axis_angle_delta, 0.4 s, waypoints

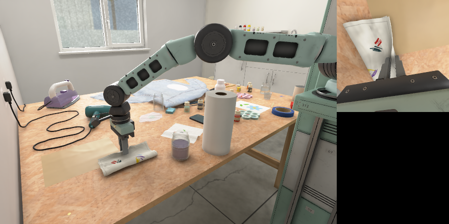R 733 -567 23, -1 1 -100, 3 -100 -1, 14. Camera 935 47 422, -51 -78 -37, -83 55 0

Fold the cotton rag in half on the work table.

position: -0.1 0.0 0.5; rotation: -0.87 -0.48 -0.03 0.9; gripper: 4.2
